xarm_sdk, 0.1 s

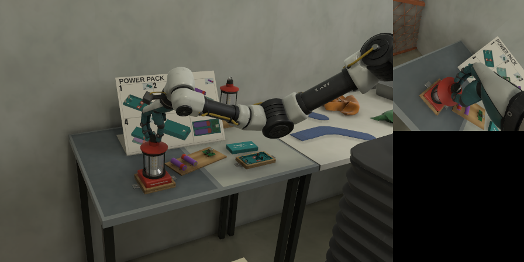R 485 -585 173, 0 0 -100, 25 -97 0, 27, tips 14 25 124, 24 67 125, 7 67 126, -9 40 59, -22 39 53. Base. Camera 896 352 658, -47 -78 -41, -86 50 4
arm.set_servo_cartesian([484.9, -584.7, 173.5, 179.9, 0.2, 14.6])
arm.set_gripper_position(237)
arm.move_thumb(13.9, 24.9, 124.3)
arm.move_index(24.0, 66.7, 125.0)
arm.move_middle(6.9, 66.5, 125.7)
arm.move_ring(-9.5, 39.7, 58.8)
arm.move_little(-21.5, 39.4, 53.3)
base.move(0.0, 0.0, 0.0)

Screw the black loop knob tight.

arm.set_servo_cartesian([484.7, -584.9, 173.4, 180.0, 0.1, 35.3])
arm.set_gripper_position(333)
arm.move_thumb(14.5, 20.3, 124.3)
arm.move_index(23.4, 72.0, 125.2)
arm.move_middle(6.5, 72.9, 124.8)
arm.move_ring(-9.9, 40.2, 61.7)
arm.move_little(-21.5, 39.5, 55.6)
base.move(0.1, -0.1, 0.0)
